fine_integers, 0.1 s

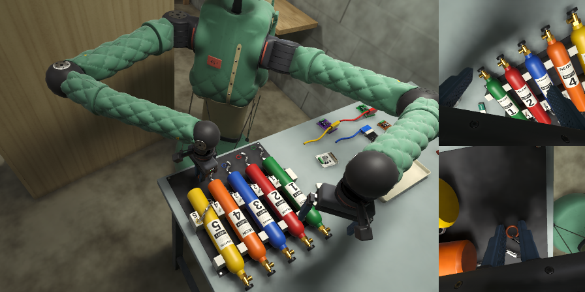R 660 65 12, 0 -1 -100, -64 -77 0, 19. L 826 426 222, 0 0 -100, 0 -100 0, 110. Camera 1208 184 832, -65 -8 -76, -26 96 12
66034,6508,1209,29501,-10674,73,1869,82594,42576,22196,-31413,-12,23,11000

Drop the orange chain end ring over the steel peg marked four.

66115,7401,3048,29443,-10794,60,0,82574,42583,22211,-31404,-14,9,11000
